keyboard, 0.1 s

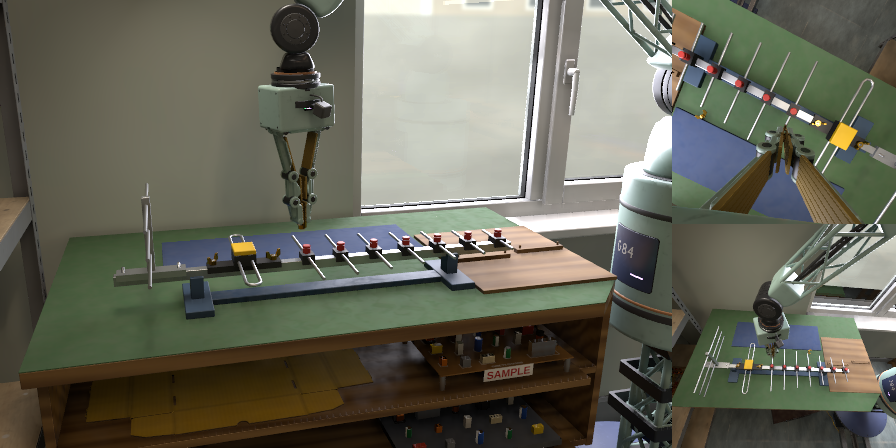R -68 344 1208, 2 100 1, -83 2 -56, 3. Base. Camera 1293, 0 29 96, 100 0 0

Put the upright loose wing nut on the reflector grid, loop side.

> a19 r2 s10 q5 x3
